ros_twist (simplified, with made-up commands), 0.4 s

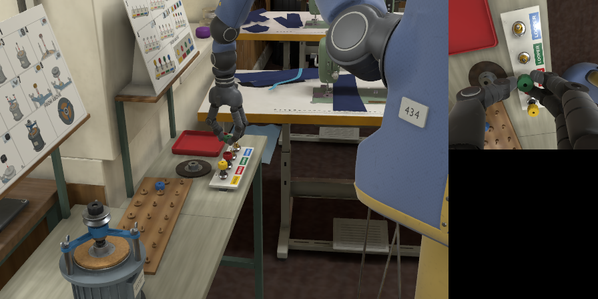R -30 -847 120, 0 0 -100, -40 92 0, 17, tips 0 -20 176, 15 20 178, -15 19 178. Base. Camera 1063 538 936, -55 -71 -44, -78 63 -4

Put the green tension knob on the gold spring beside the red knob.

twist: {linear: {x: -0.064, y: -0.029, z: -0.055}, angular: {x: 0.00, y: 0.01, z: 0.32}}
gripper: {position: 0.003}
thumb: {thumb_x: 0.000, thumb_y: 0.000, thumb_z: 0.000}
index: {index_x: 0.000, index_y: 0.000, index_z: 0.000}
middle: {middle_x: 0.000, middle_y: 0.000, middle_z: 0.000}
cmd_vel: {linear: {x: 0.000, y: 0.000}, angular: {z: 0.000}}
